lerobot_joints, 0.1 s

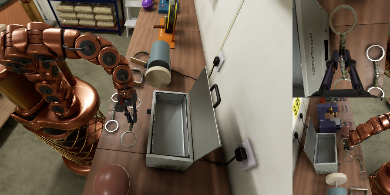R joints -25 1 17 25 -58 25 -68, 517 -31 128, 26 -31 -92, -95 -27 -18, 14. Torso joints 481. Camera 690 -316 714, -21 57 -80, 94 35 0
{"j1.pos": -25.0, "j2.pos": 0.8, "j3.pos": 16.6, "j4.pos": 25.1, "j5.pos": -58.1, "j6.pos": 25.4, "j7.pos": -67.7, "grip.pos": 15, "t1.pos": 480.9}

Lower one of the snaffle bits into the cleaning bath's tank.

{"j1.pos": -30.3, "j2.pos": 1.6, "j3.pos": 16.2, "j4.pos": 21.6, "j5.pos": -56.1, "j6.pos": 28.0, "j7.pos": -73.5, "grip.pos": 0, "t1.pos": 481.0}
